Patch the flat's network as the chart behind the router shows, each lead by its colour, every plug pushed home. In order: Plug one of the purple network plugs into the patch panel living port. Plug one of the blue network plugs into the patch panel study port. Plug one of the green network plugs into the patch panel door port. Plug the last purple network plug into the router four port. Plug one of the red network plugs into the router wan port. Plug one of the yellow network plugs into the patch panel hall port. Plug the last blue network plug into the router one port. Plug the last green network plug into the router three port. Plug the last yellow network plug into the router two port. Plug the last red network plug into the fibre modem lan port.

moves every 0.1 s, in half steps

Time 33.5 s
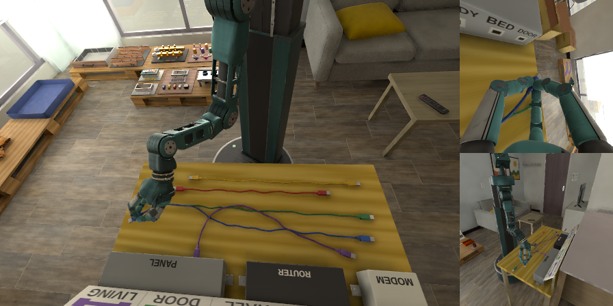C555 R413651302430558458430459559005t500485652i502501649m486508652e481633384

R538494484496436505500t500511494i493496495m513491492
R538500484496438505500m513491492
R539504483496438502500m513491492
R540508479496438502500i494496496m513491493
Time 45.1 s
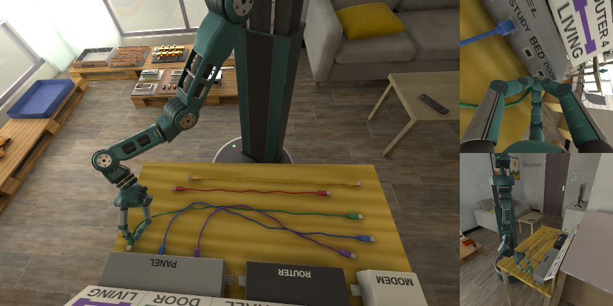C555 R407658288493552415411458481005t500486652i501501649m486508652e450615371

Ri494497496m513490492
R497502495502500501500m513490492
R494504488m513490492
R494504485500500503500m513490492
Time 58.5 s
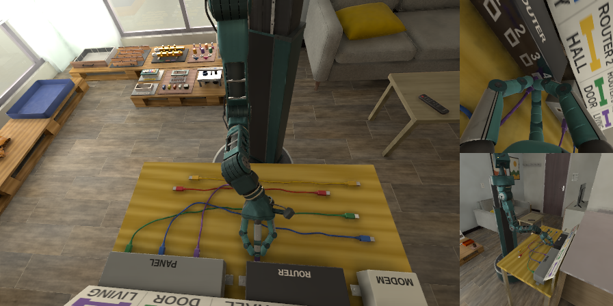C555 R502659274491551415411457483005t500485651i502501650m487507651e495634385

R500500484t500517490i491493493m519484485
R500500484i491494493m519484485
R500500484i492494494m519483486
R500500484i492494495m519483486
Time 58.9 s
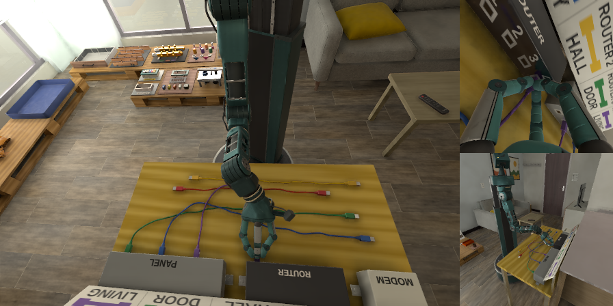C555 R502659273491552415411457483004t500485650i501501649m487507651e495634383

R500500484i493494495m519483486
R500500484497500500500i493494495m519483485
Ri493494495m519483485
Ri493495496m519483486
R500500487i494495496m519483485
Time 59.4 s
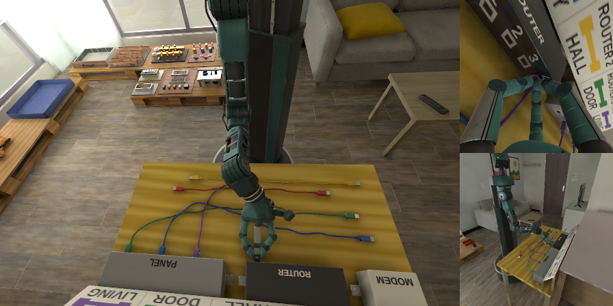C555 R502659273491551415411457484004t500485650i501501649m487507651e495634383

R501500496i494495496m519483485
R502500504i494495496m519483485
R501500506i494495496m519483485
R500500503i494495496m519483485
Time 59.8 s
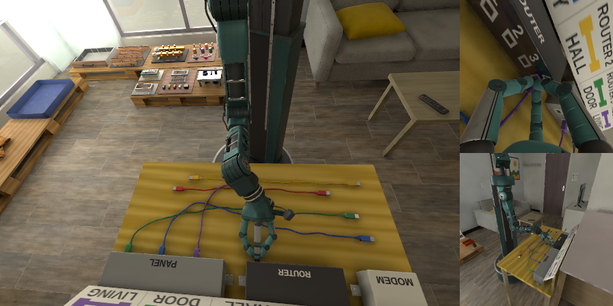C555 R502659273491551414411457484004t500485650i502501650m487507651e495634385

R501500496t499515492i495496497m517484487
R500500490t500510495i497497498m512490492
R502500494t500502499i499499500m503497499
R501500498t500499500i501500500m499500500
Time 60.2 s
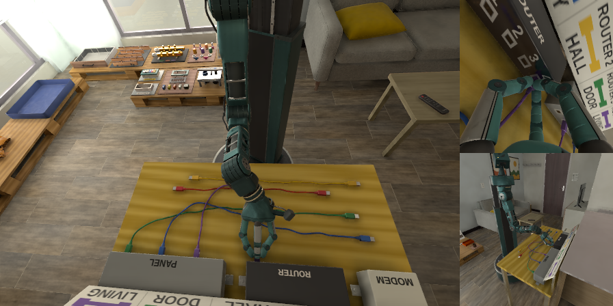C555 R502659273491551414411457484006t500484651i502501650m486508652e495634384

R502500504t500499500i502501500
R501498511t500498499i503502500m499501499
R502492520i503502500m499501499
R500484528500502500500t500493500i509505501m495503499
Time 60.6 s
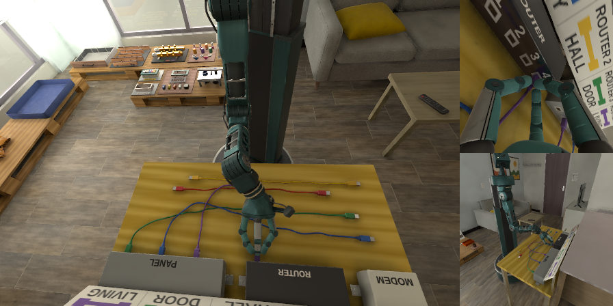C555 R502658276491551414411457484011t500482650i505503650m485509651e495634386

R492470542503510500500t500493502i515508502m495503501
R479462552506520499500t500495502i514508502
R462462560508536499500t500499501i510506502
R449470564511550496500
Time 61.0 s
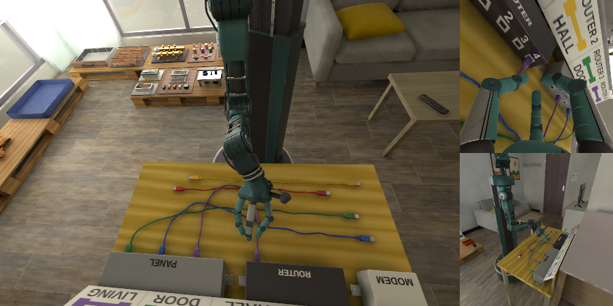C555 R496651287475555420409458499029t500476652i519511652m480511652e496636394

R439478564512556494500
R433484561512558494500
R430492559512558494500
R427496559511558493500
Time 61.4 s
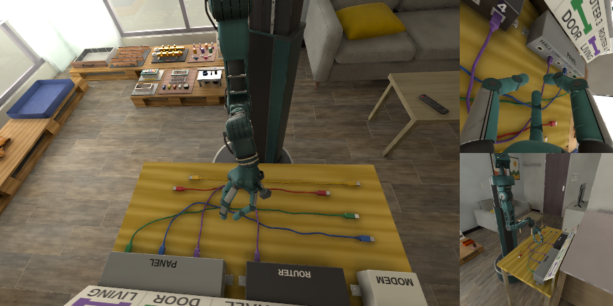C555 R481648301449563441414461532030t500476652i520512652m480512652e496636399

R427498559510558490500
R427502559509560489500
R428504558508560491500
R428506558506558489500
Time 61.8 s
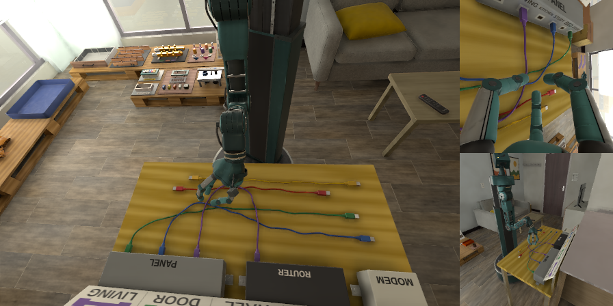C555 R466649314435570470431464563030t500476652i520512652m480512652e496636400

R429510556504558488500
R432512553504556488500
R441514545504552488500
R448516535502546488500
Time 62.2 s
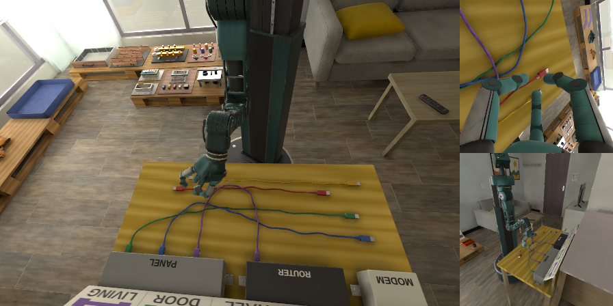C555 R453652326436577497458468585030t500476652i520512652m480512652e495636398

R459518526501536493500
R470516515501526496500
R485510506
hold
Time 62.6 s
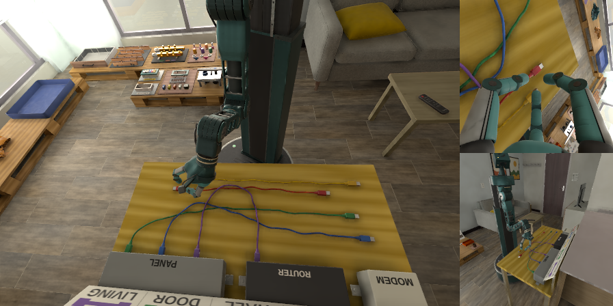C555 R447655329439579507470468590030t500476652i520512652m480512652e494636396

hold
hold
R483508502
R466520501498502499500
R460532501
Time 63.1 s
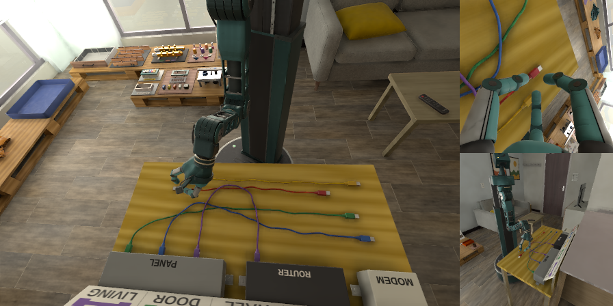C555 R444657329439579507470469590030t500476652i520512652m480512652e494636396

R465536502499502502500
R478534502499502502500
R489530501t500502500i498499500m502499500
R497520500t500504500i496498500m504498500
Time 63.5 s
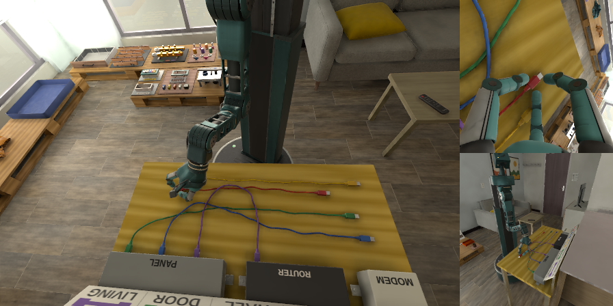C555 R439664329439579508472469591030t500476652i520511652m480511652e494636398

hold
R500502500t500504500i496498500m504498500
R500502500t500504500i496498500m504498500
R500504500i496498500m504498500
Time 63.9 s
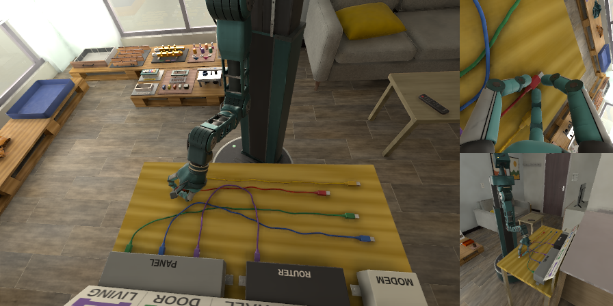C555 R439665329439579507472469591019t500482652i515509652m485509652e495636398

Rt500504500i496498500m504498500
R500502500t500499500i496498500m499500500
Ri496498500
Ri496498500
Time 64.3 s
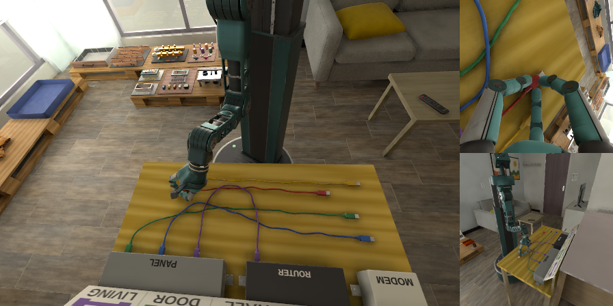C555 R439665329439579507472469591015t500482652i511506652m485509653e495636398

Ri496497500
Ri496497500
Ri495497500
Rt500502499i497498498m503498498
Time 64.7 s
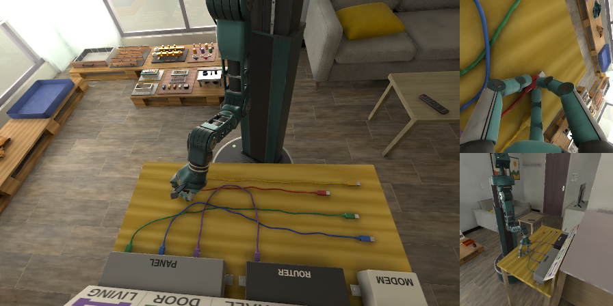C555 R439665330439579507472469591013t500481652i507504653m485509653e495636399

Rt500505498i494496495m508496496
hold
hold
Rt500505498i497498499m506496497
Rt500506498i497498499m508495497
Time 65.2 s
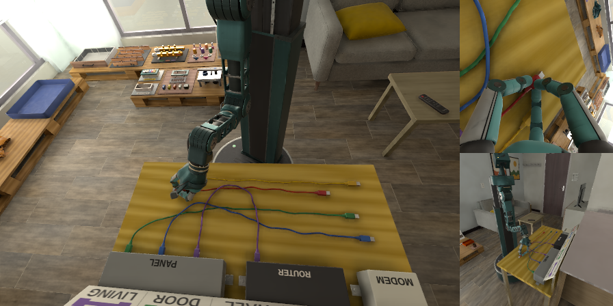C555 R439665329439579507472469591007t500483652i503502650m487508651e495636399

R501496498500498500500t500507497i496498498m509495496
R509472495500492500500t500508497i495497498m510494495
R521444486502482501500t500507497i496498498m509494495
R545434472499466504500i498499499m509494495
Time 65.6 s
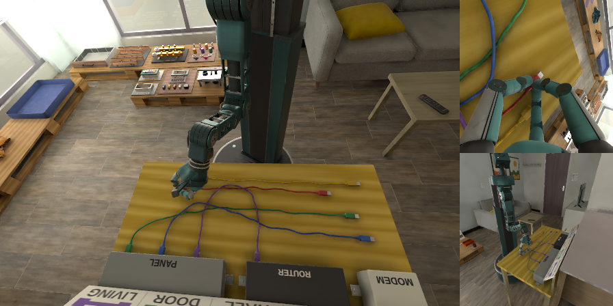C555 R441660328438578504466469589005t500483652i501501649m487507652e494636397

R568442463499452507500t500508496m510493494
R589456456499444507500t500509496i497498498m511492493
R603466452499442507500t500510495i496497497m513491492
R613478449498442506500t500511495i495497497m513491492
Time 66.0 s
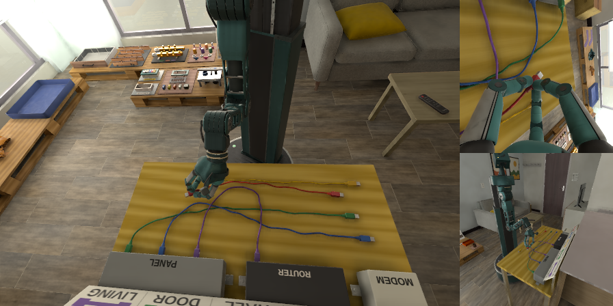C555 R458649318437575479438467571005t500484652i501501649m488507652e495636397

R617486450498444506500i496497497m513491491
R619492452496448505500m513490492
R620496453496450505500i497498498m513490491
R620500453495450503500i498498499m513490492
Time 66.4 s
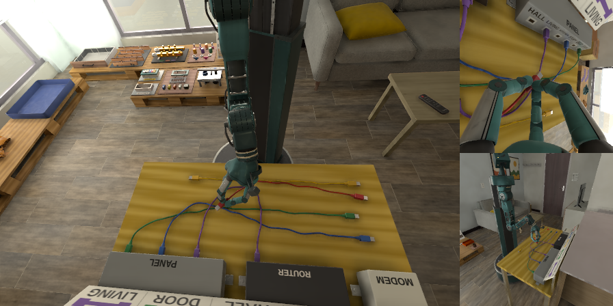C555 R483647307446571455417464543004t500484652i500500649m488507651e497636396

R620502453495452503500t500511494m513490491
R619504454496454502500m513489491
R620508456496454502500i498499499m513489491
R620512456496454502500i499499499m513489491
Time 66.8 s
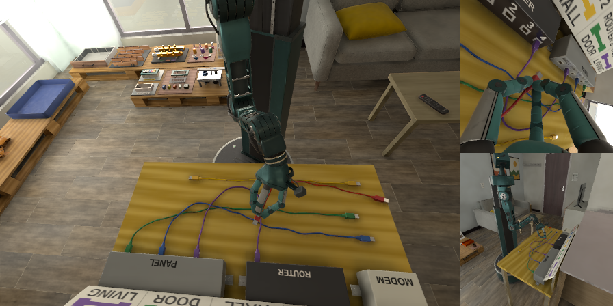C555 R509648297463568437408463514004t500484651i500500649m488507651e499635391

R619514454494456501500m513489491
R619516452494456501500i499499500m513488491
R614520451496458499500i499499500m513488491
R604524447496464499500t499511494i499499500m513488491
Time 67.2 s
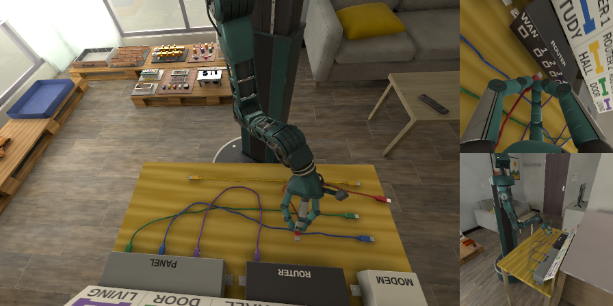C555 R534651286483565426409461487004t500484651i501500649m488507651e504633383

R588528448496474499500m513488491
R563532450498486499500t499511494m513488490
R535530456t499512494m513488490
R514520473t499512494m513487490
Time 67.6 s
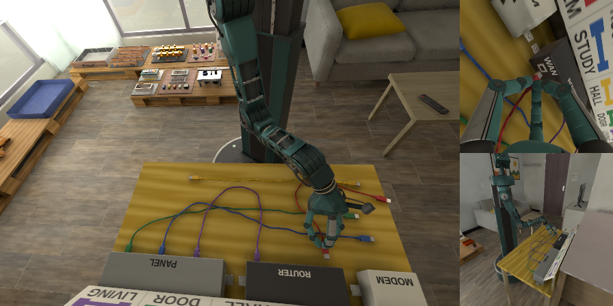C555 R549657276492564424411461476004t500484651i501500649m488507651e510630374

Rt499512494i500499500m512488491
R498500499500498500500t499510495i501500501m510489492
Rt499508496i502501501m508491494
Rt499508496m509490493
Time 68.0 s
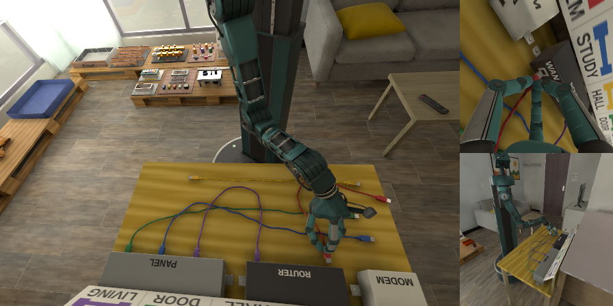C555 R549658275493564424411461476005t500484651i501501650m487507651e510630373

R498502499500502500500t499508496m509490493
R497502495497506500500t499508496m509490493
R496500492494508501500t499508496m509490494
R496500492496506499500t499508496m509491494
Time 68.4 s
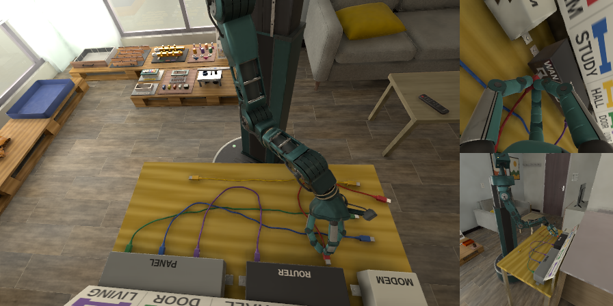C555 R548658273490563423410461479006t500484651i503501650m488507651e510630373

R496502492498504499500m509491494
Rm509491494
R497502495m509491494
R498504493m509491494
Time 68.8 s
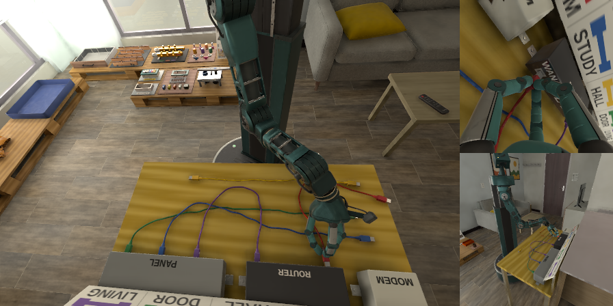C555 R548659272489562422410461481006t500484651i503502650m488507651e510629372

R498504490m509491494
R498500490m509491494
R499498492i494497496m509492494
R501498493t500504498i498499498m505495497
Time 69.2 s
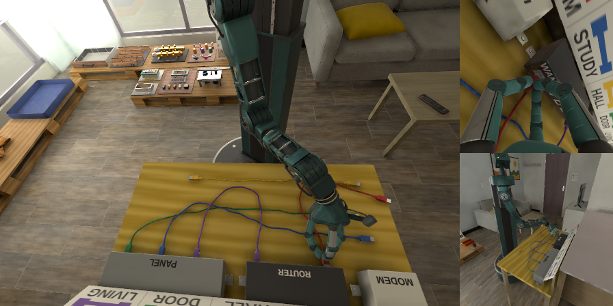C555 R547659270489562422410461481005t500484651i502501649m488507651e511629371

R501498496i501501500m505495497
Rt500506498i501501501m506493496
Rt500507497i497498498m508493495
Rt500505498i499499499m505495497
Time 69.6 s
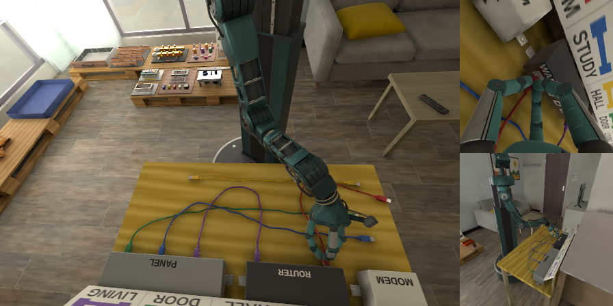C555 R547659270489562423410461481005t500483651i501500648m487507651e511629370

Rt500506498i498499499m507494497
R500500497t500508497i496498498m509492495
R499500494t500513494i491495494m514488491
R499500489t500514492i489494492m517487488
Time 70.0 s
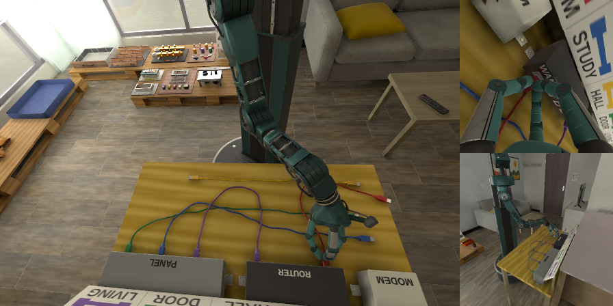C555 R547659270489562422410461481004t500484651i500500648m488507651e511628370

R498500483t500516491i488493490m519486486
R498500483m518486487
R498502483m518486487
R498502486i489494492m518486487
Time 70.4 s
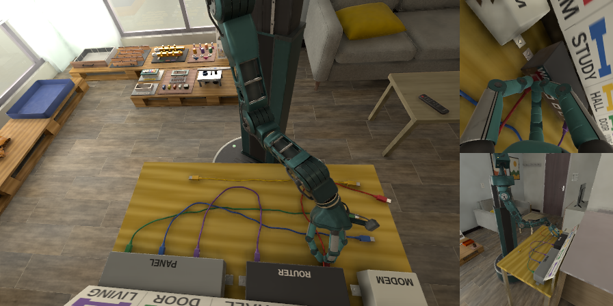C555 R547659268489563423410461481004t500484651i498499647m488507651e511628369

R498500486i490494493m518486487
Rm518486487
Rm518486487
Rm518486487
R499502489m518485487
R498502496t499515492i492495494m518485487
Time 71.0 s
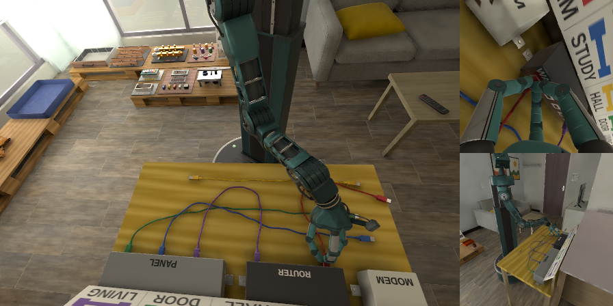C555 R547658268489563423410461481005t500485650i497498646m488507651e511627368

R499502504t499515492m518485487
R499504507i491495492m518486487
Rm518486487
R500502497t499510495i498499498m512489492
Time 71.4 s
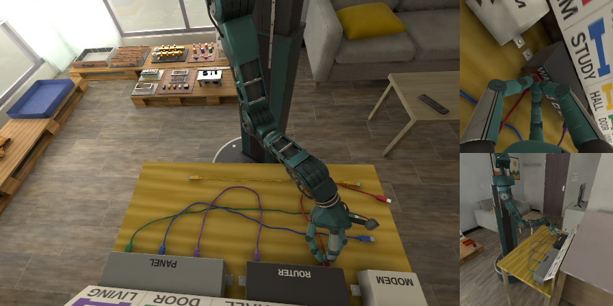C555 R547659268489562422410461481005t500485651i496498645m488507651e511628369

R498502490t500508496i498499499m510491494
R498502493t500503499i499500500m504497498
R498502499t500499500i501500501m500500499
R499502504i502501501m499500500
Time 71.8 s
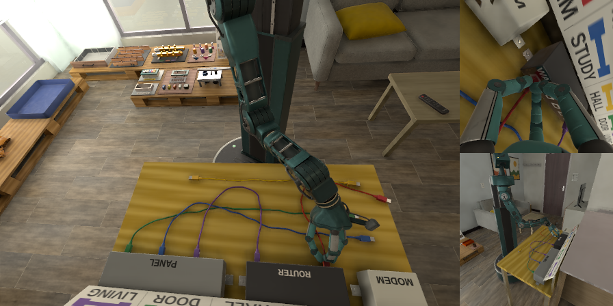C555 R547658268489562422410461481008t500483651i496498645m487508651e511628369

R500500510t500499500i503502501m499501500
R501496518t500498500i503502501m498501500
R499488527t500494500i508505502m495503500
R487472541499506502500t500492500i516510504m494503500
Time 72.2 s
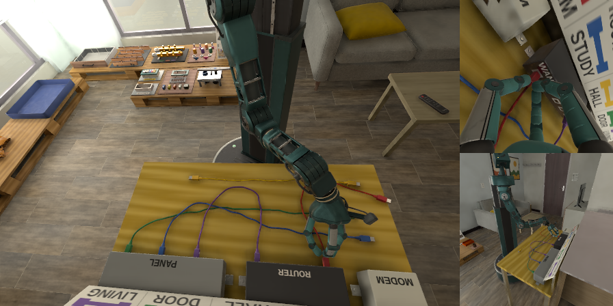C555 R547657272489562422410461481012t500479651i502501647m483510651e510629371

R472462557499516502500t500495501i518510505m495503501
R444464573500532500500t500499501i514508504
R419472581500546500500i509505503
R402482583500554500500
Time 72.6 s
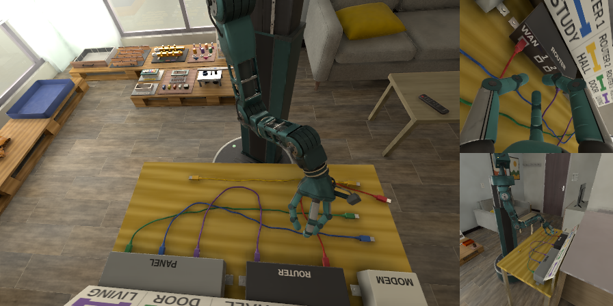C555 R534650288470562427408461504029t500476652i519511652m480512652e507633382

R396488581500556500500
R393496578500556500500
R392500577500554503500
R390504576500554503500
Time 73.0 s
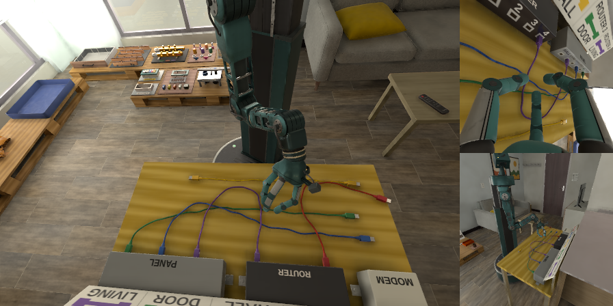C555 R511649305445562444416461538030t500476652i520511652m480512652e500636395

R390506576499554502500
R390510576500554500500
R390512576502556501500
R390514576500556503500
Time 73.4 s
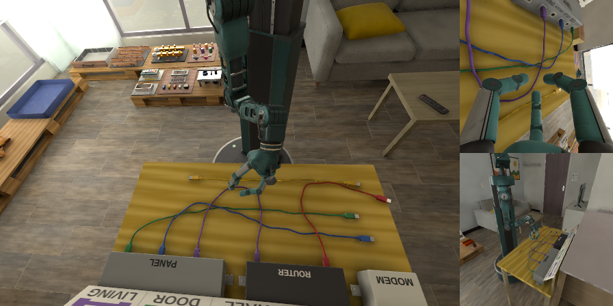C555 R488651322428562469437461567030t500476652i520511652m480512652e495636406

R394518574500556503500
R402520568500556503500
R412522558502552501500
R432524540502542501500
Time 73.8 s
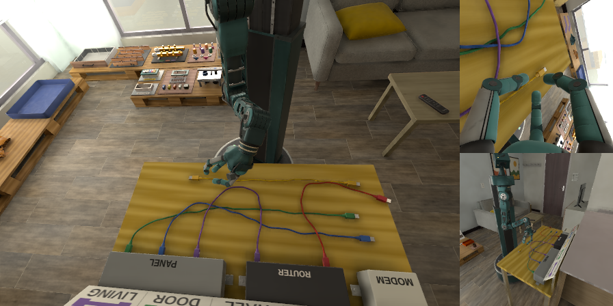C555 R468655337422562499467460586030t500476652i520511652m480512652e493635413

R452522525500532500500
R476514511499518502500
hold
hold
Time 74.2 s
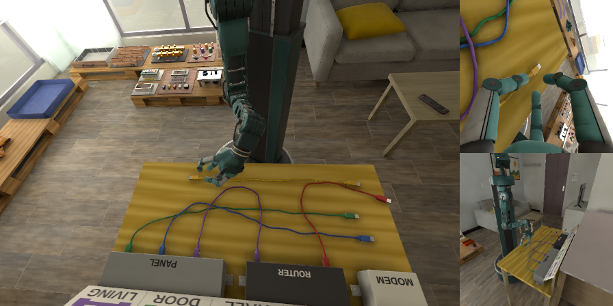C555 R464658340421562507477461589030t500476652i520511652m480512652e494635413

hold
hold
R498500499
R488502498
R470506499
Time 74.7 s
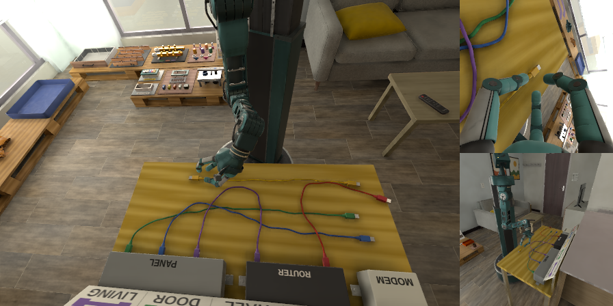C555 R462658339421561507477461589030t500476652i520511652m480512652e494635414

R457512499501502498500
R454520499
R464526500
R479530501
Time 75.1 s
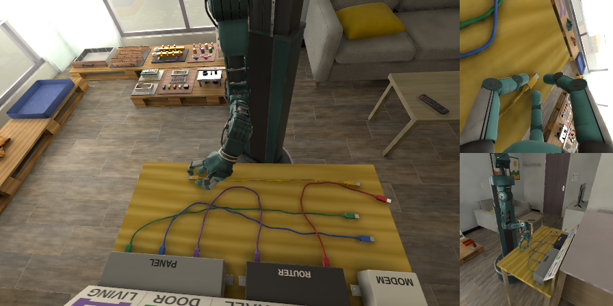C555 R454662339422562508478460589030t500476652i520511652m480512652e496635414

R492526501t500505500i496498500m503498500
hold
R500506500t500505500i496498500m504498500
Rt500505500i496498500m504498500
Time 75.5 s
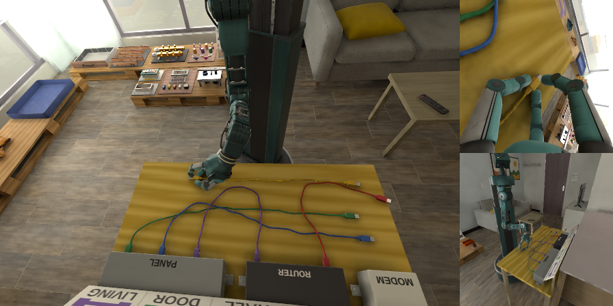C555 R453665339422562508478460589022t500481652i516509652m483510652e497635415

R500504500t500505500i496498500m504498500
Rt500505500i496498500m504498500
R500502500t500499500i496498500m499500500
Rt500499500i496498500
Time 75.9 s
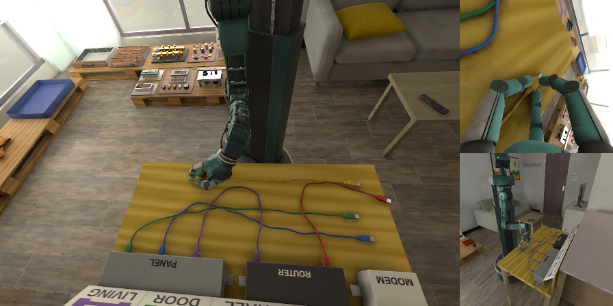C555 R453666339422562508478460589015t500484653i512507652m484509653e497635416

R500502500i496498500
Ri496497500
Ri496497500
Ri495497500
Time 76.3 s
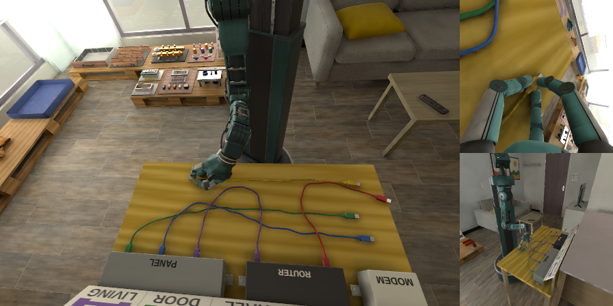C555 R453666339422562508478460589012t500484652i507504653m484509652e497635416

Rt500501500i499499499m501499500
Rt500506498i494497496m507496497
Rt500510495i490494492m512493494
Rt500510495i490494493m512493493
Rt500507496i494496496m509495495
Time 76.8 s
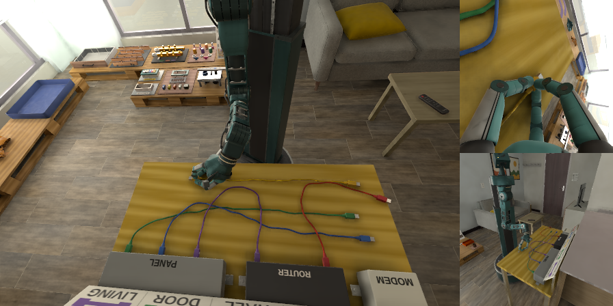C555 R453666339422562508478460589006t500486652i503502650m486508652e497635416

Rt500508496i493496495m511494494
Rt500509496i492495495m512493494
Rt500511495i491495494m513492493
R503484497500496500500
R503454490500488500500
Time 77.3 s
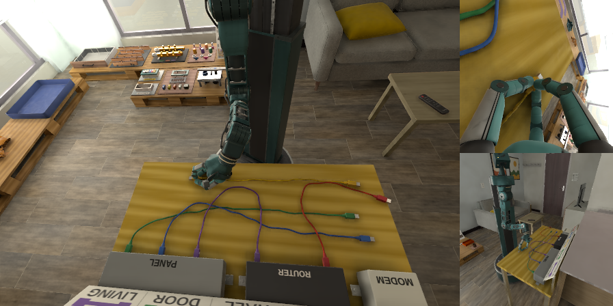C555 R453665339422562507477460589005t500486652i502501649m486508652e497635416

R506434477500474503500t500509496i495497497m511493494
R510434462499456504500t500507497i498499499m509494495
R516448451499444504500m509494495
R518462445499440504500m509494495
